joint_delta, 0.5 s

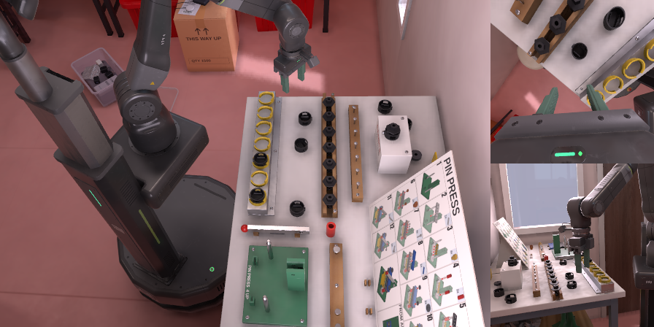R joints 39 33 94 0 53 67, 370 -333 106, 0 0 -100, -96 27 0, 56. Torso joints 417. Base. Camera -508 -820 1155, 44 36 -82, 51 -85 -11

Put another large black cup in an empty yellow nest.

R571664223497611340500 B500500500
